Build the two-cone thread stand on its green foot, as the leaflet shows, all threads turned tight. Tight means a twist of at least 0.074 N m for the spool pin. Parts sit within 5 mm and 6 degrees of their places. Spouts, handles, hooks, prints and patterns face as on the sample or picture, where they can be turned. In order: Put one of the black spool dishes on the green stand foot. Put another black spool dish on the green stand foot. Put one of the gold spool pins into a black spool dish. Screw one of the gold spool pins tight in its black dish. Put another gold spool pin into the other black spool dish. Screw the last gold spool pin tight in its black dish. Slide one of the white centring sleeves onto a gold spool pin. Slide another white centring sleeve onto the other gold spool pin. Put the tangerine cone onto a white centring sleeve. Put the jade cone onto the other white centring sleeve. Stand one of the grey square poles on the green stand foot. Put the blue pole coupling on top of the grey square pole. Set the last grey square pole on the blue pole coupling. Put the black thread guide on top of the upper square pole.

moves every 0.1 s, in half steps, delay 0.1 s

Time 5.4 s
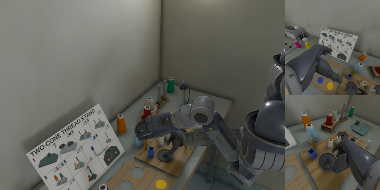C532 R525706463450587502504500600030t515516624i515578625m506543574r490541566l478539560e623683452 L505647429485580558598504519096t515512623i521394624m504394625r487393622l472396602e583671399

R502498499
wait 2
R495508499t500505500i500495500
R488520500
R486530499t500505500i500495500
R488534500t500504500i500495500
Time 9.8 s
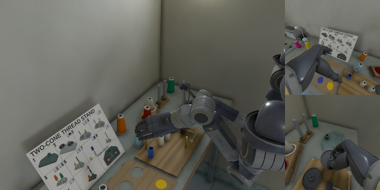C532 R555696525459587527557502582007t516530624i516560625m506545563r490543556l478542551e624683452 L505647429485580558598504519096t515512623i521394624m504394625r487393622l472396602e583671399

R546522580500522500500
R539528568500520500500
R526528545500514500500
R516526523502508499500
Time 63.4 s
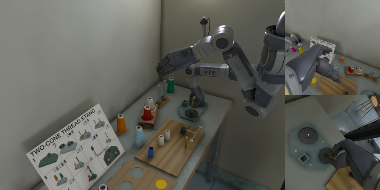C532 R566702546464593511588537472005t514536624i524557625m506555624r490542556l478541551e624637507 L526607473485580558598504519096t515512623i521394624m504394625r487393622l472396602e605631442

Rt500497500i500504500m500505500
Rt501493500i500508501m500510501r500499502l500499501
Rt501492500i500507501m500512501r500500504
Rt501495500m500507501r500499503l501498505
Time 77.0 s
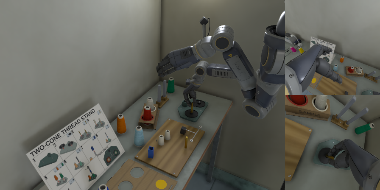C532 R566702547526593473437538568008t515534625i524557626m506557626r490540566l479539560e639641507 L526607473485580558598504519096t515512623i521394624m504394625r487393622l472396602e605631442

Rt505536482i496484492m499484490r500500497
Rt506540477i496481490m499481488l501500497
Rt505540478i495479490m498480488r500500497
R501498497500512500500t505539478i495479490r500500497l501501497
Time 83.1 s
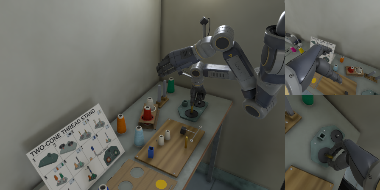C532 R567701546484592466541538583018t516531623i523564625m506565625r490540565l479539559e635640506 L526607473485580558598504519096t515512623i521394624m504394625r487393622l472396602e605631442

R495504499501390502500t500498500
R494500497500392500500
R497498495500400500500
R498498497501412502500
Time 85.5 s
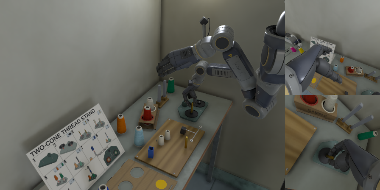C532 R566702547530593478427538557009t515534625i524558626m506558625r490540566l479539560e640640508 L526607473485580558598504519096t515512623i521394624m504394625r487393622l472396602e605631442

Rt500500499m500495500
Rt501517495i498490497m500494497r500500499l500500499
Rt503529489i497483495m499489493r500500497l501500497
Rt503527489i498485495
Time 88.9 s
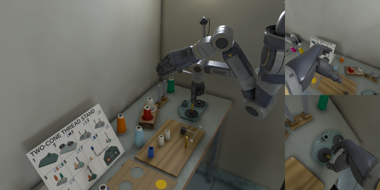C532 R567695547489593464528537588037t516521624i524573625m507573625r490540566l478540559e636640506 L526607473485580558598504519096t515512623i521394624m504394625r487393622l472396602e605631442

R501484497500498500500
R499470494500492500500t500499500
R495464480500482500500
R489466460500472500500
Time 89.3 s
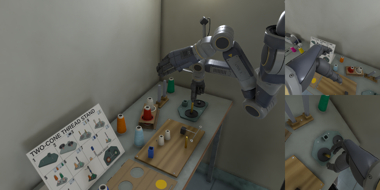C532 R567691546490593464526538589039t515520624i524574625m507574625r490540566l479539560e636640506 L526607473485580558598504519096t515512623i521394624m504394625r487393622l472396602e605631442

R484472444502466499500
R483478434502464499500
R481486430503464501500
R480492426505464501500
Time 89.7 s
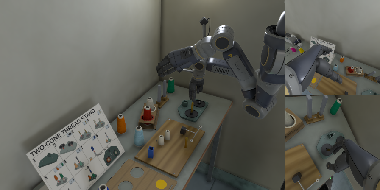C532 R564685536499593463504537593039t515520624i524574625m507574625r490540566l479539560e637641504 L526607473485580558598504519096t515512623i521394624m504394625r487393622l472396602e605631442

R479494424505466501500
R478496422507466500500
R480498421508466502500
R480500421509466504500
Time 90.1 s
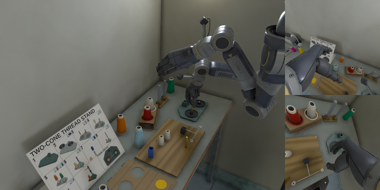C532 R559684520508595469479532592039t515520624i524574625m507574625r490540566l479539560e638641502 L526607473485580558598504519096t515512623i521394624m504394625r487393622l472396602e605631442

R481504423510468506500
R482506425511468507500
R483508427513468506500e498500504
R483510427513468506500
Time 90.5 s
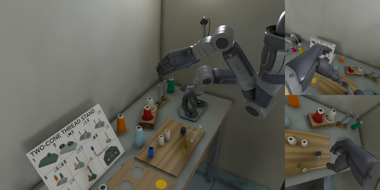C532 R555685503511597479455524586039t515520624i524574625m507574625r490540566l479539560e639641500 L526607473485580558598504519096t515512623i521394624m504394625r487393622l472396602e605631442

R483512431512468509500
R484512433511468512500
R488516435511470512500
R490520439509470511500
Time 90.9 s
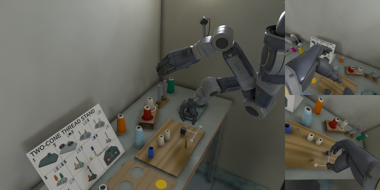C532 R550688489508599491434512574039t515520624i524574625m507574625r490540566l479539560e638641500 L526607473485580558598504519096t515512623i521394624m504394625r487393622l472396602e605631442

R492524449508470509500
R493526460508474509500
R497524474504480507500
R497518488500486504500
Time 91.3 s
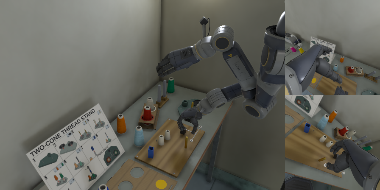C532 R548693478502600500419502559039t515520624i524574625m507574625r490540566l479539560e638641500 L526607473485580558598504519096t515512623i521394624m504394625r487393622l472396602e605631442

R500510496
hold
R503500501500500500500
hold
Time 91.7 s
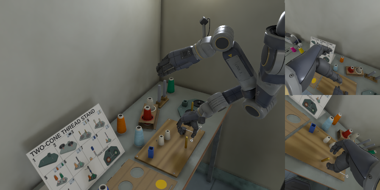C532 R547696476500600500416500554039t515520624i524574625m507574625r490540566l479539560e640642499 L526607473485580558598504519096t515512623i521394624m504394625r487393622l472396602e605631442

Rt500504500i500497500m500496500
R502506499t500505500m500495500
R502516499i500496500m500495500
R501526502t500504500i500497500m500495500
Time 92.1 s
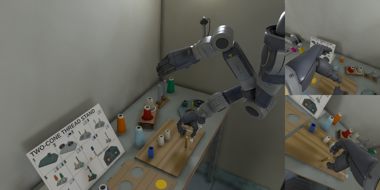C532 R547697476501600500416500554032t515524624i524572625m507570625r490540566l479539560e640642499 L526607473485580558598504519096t515512623i521394624m504394625r487393622l472396602e605631442

R501528502t500503500i500497500m500495500
R501528502t500504500i500497501m500495500
R502526499t500504500i500497501m500495500
R502520499t500504500i500496500m500495500
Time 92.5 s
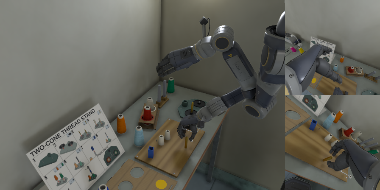C532 R547703477501600500416501554023t515528624i524568626m507564625r490540566l479539560e639642499 L526607473485580558598504519096t515512623i521394624m504394625r487393622l472396602e605631442

R502514499t500504500i500494500m500495500
Rt499504500i500494500m500495500
Rt499504500i500494500m500495500
Rt500504500i500494500m500495500
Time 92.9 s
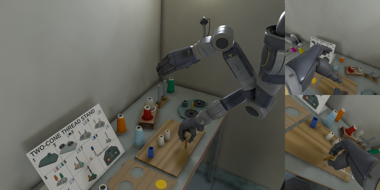C532 R547706477501600500416501554013t515532624i524562626m507558625r490540566l479539560e639642499 L526607473485580558598504519096t515512623i521394624m504394625r487393622l472396602e605631442

Rt500504500i500494500m500494500
Rt500499500i500494500m500499500
Rt500501500i500495500m500498499
Rt500507498i499498499m499496498r500500499l500500499
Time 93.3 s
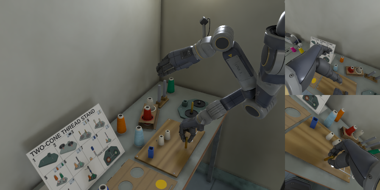C532 R547706477500600500416500554006t515534625i524555626m507554626r490540566l479539560e639642499 L526607473485580558598504519096t515512623i521394624m504394625r487393622l472396602e605631442

R502498499t501512497i499498498m499495498r500500497l500500497
R502482499
R502464499i499496498m500494497r500500497l501500497
R502456499i499495498r500500497
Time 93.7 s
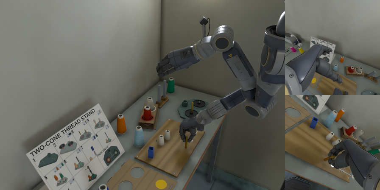C532 R547704477500600500416500554004t515536624i524555625m506554626r490540564l479539557e639642499 L526607473485580558598504519096t515512623i521394624m504394625r487393622l472396602e605631442

R502458499r500500497l501501498
R502474499t501510497i498494498r500500497l500501498
Rt501512496m499493497r500500497l500500498
R500498500l500500498
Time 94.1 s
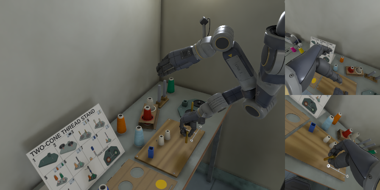C532 R547697477500600500416500554003t515536625i524555625m507554626r490540560l479540554e640642499 L526607473485580559598504519096t515512623i521394624m504394625r487393622l472396602e605631442

Rr500501498l500501498
Rr500501498
Ri499493498l500501499
R506486506500498500500
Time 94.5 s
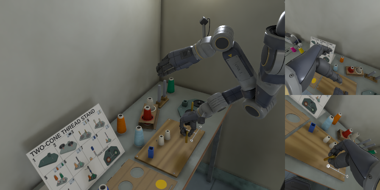C532 R547696477501600500416501554003t515536624i524555625m506553626r490541558l479541552e640642499 L526607473485580558598504519096t515512623i521394624m504394625r487393622l472396602e605631442

R508466518500496500500r500501499l500501499
R516452539501490502500
R526452566501484502500
R535458584503480501500t500512496r499502499
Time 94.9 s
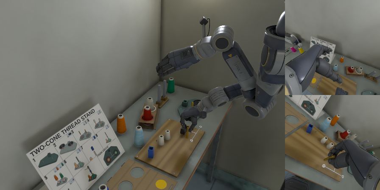C532 R549690481500600500414500550003t515536624i524554626m506553626r490541556l478542551e645642498 L526607473485580559598504519096t515512623i521394624m504394625r487393622l472396602e605631442

R538468594502478499500
R537476596502478499500
R535482597503476501500
R535488597503476501500
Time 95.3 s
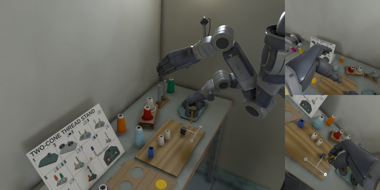C532 R557683501500600500407500537003t515536624i524554626m506553626r490543556l478542551e659642489 L526607473485580559598504519096t515512623i521394624m504394625r487393622l472396602e605631442

R537492596503476501500
R539494595503476501500
R537496596503476501500
R537500596503476501500
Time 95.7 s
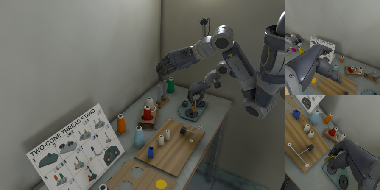C532 R564681523499600502402499520003t515536624i524554626m506553626r490543556l478542551e659641484 L526607473485580558598504519096t515512623i521394624m504394625r487393622l472396602e605631442

R537504596501476502500
R537508596500476500500
R537510596502476499500
R536516595503476501500
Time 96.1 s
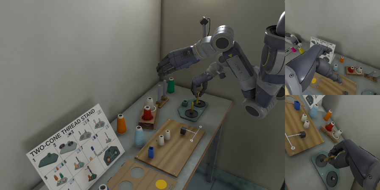C532 R572683544498600502400498502003t515536624i524554626m506553626r490543556l478542551e651642490 L526607473485580558598504519096t515512623i521394624m504394625r487393622l472396602e605631442

R535522593503476501500
R533530585503478501500
R530538573501482502500
R523540552500488500500
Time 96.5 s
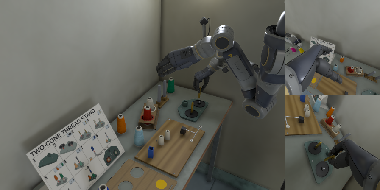C532 R580688565497600502401497485003t515536624i524554626m506553626r490543556l478542551e642641504 L526607473485580558598504519096t515512623i521394624m504394625r487393622l472396602e605631442

R512536528502492499500
R506524510
R503508501
hold
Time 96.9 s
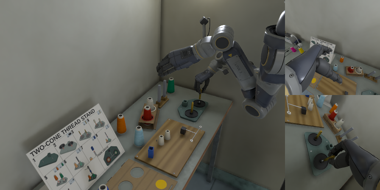C532 R583696573497600502402497478003t515536624i524554626m506553626r490543556l478542551e639640511 L526607473485580558598504519096t515512623i521394624m504394625r487393622l472396602e605631442

hold
hold
hold
R501506497498500501500
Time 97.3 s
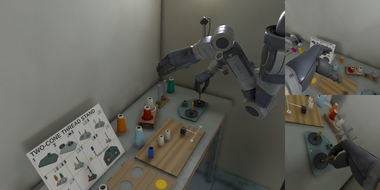C532 R583696573497600503402497478003t515536624i524554626m506553626r490543556l478542551e640640511 L526607473485580558598504519096t515512623i521394624m504394625r487393622l472396602e605631442

R501512497
R501516497498500501500
R499518498
R499516498
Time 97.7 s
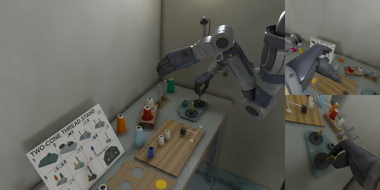C532 R583699573496600501402496478003t515536624i524554626m506553626r490543556l478542551e639639512 L526607473485580558598504519096t515512623i521394624m504394625r487393622l472396602e605631442

R501510497
hold
hold
hold
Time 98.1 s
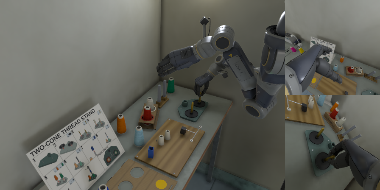C532 R583701573496600501402496478003t515536624i524554626m506553626r490543556l478542551e639639512 L526607473485580558598504519096t515512623i521394624m504394625r487393622l472396602e605631442

R502502499500528500500t500515495i498493497m500493496
R501502497500558500500t501521492i497490496m500490495
R501502497502578499500t501522492m499490495
R502502496500590500500
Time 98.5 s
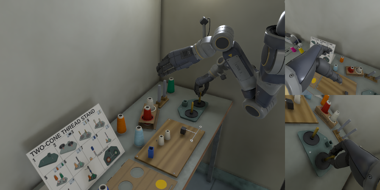C532 R583701573497600502400497506002t515536624i524554625m507553625r490543556l478542551e641641506 L526607473485580558598504519096t515512623i521394624m504394625r487393622l472396602e605631442

R502502496500586500500
R502502499500576500500
R502502499500568500500
R502502499503566501500
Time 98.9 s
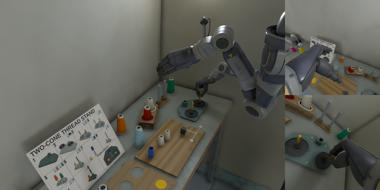C532 R583701572499600503421497562001t514537624i523554626m505553626r490543556l478542551e648642493 L526607473485580558598504519096t515512623i521394624m504394625r487393622l472396602e605631442

R502502499503566501500i498489495
R502502499500564500500
R502502499500564500500
R502502499500572500500
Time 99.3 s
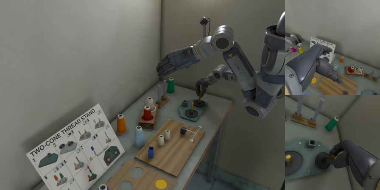C532 R583701572500600504459497591001t514537624i524553625m505553626r490543556l478542551e650642491 L526607473485580558598504519096t515512623i521394624m504394625r487393622l472396602e605631442

R502502499502580499500
R502502499502588499500
R502502499500600500500
R502502499499610498500e408478565
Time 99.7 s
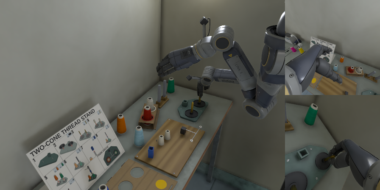C532 R583701572502600503518496598001t514537624i524553625m505553626r490543556l478542551e643642497 L526607473485580559598504519096t515512623i521394624m504394625r487393622l472396602e605631442

R503502501499612498500
R503502501499610498500
R503502498499602498500
R503502498500588500500
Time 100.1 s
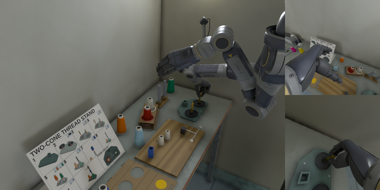C532 R583701573504600500584496554001t514537624i524553625m505553626r490543556l478542551e622635510 L526607473485580559598504519096t515512623i521394624m504394625r487393622l472396602e605631442

R502502496500566500500
R502500496499542498500
R502500496500522500500
R504500495500508500500
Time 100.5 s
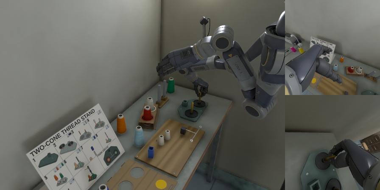C532 R583701573504600499599496515001t514537624i524553625m505553626r490543556l478542551e609625520 L526607473485580558598504519096t515512623i521394624m504394625r487393622l472396602e605631442

hold
hold
R502502496t502514495i498493497m500493496
Rt500503499i499498499m500498499
Rt500499500i500501500m500501500
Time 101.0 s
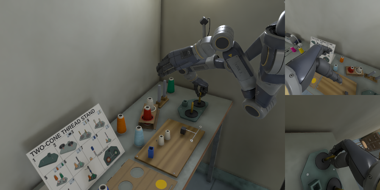C532 R583701573504600498599496513001t514537624i524554625m505553626r490543556l478542551e608624521 L526607473485580558598504519096t515512623i521394624m504394625r487393622l472396602e605631442

Rt500498500i500502500m500502500
Rt500497500i500503500m500503500
Rt500495500i500505500m500507500r500499501l500500501
Rt501490500i501512500m500514500r500498504l500498504
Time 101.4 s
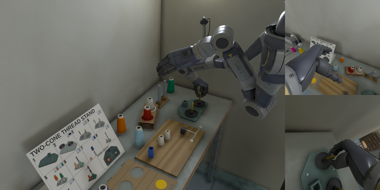C532 R583702573504600498599496513008t514534624i524557625m505556626r490543556l478542551e608624521 L526607473485580558598504519096t515512623i521394624m504394625r487393622l472396602e605631442

Rt501493500i499511500m500511500l500499503
Ri499506500m501505500r500499506l501498505
Rl500500503
R503498498499492503500r500499504l500500503
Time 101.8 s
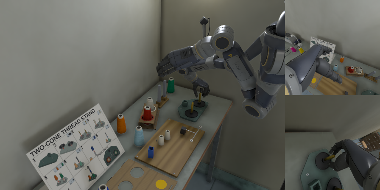C532 R583702572504600498599496513026t515526624i524568625m506568626r490541562l478540556e608624521 L526607473485580558598504519096t515512623i521394624m504394625r487393622l472396602e605631442

R503498498500470507500r500499503
R504500500496446514500r500500502l501500502
R504498500492422518500r500500502
R504498500489404520500
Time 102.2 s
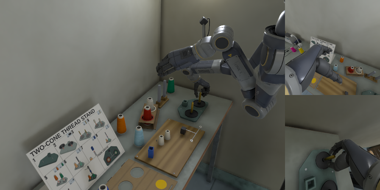C532 R583702573498600496591504541027t515526624i524568625m506567626r490540565l478540558e616631515 L526607473485580558598504519096t515512623i521394624m504394625r487393622l472396602e605631442

R503498501486396520500l500499501
R500500504482394517500
R499500505476396511500
R496500505476398507500l501500500
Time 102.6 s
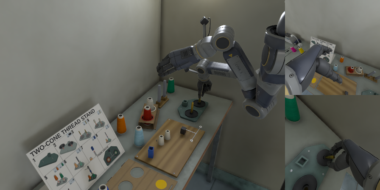C532 R583702573493597479535522591026t515526624i524568625m506567626r490540566l478539560e634640505 L526607473485580558598504519096t515512623i521394624m504394625r487393622l472396602e605631442

R495500503479396503500
R496500500481394499500
R495498496489390497500
R494498494497390499500
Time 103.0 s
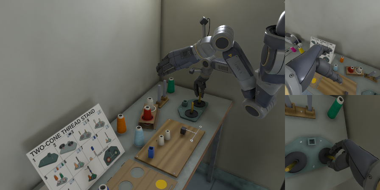C532 R583702573515593466462538585026t515526624i524568625m506567626r490540566l479539559e636640508 L526607473485580558598504519096t515512623i521394624m504394625r487393622l472396602e605631442

R498498492500390500500
R498498492500390500500
R500498493500388500500
R502498492500388500500
